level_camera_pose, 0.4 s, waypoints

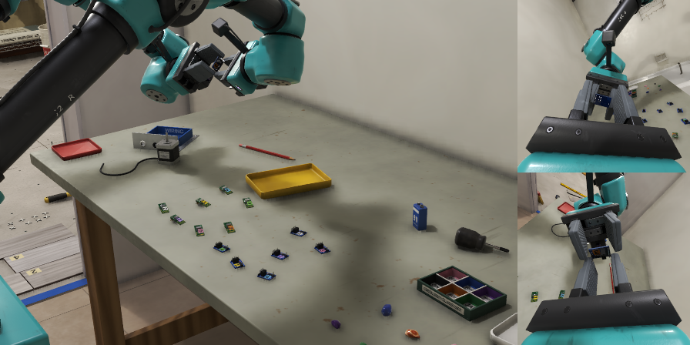R -78 402 1533, -54 29 79, 51 -64 58, 25. L -116 378 1538, 62 -39 -68, -41 58 -70, 36. Camera 660, -2 38 93, 100 4 0
R480601633446529579551436558025 L471595635562461432459558430036

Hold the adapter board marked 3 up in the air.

R480601633446529579551436558022 L471595634562461432459558430000
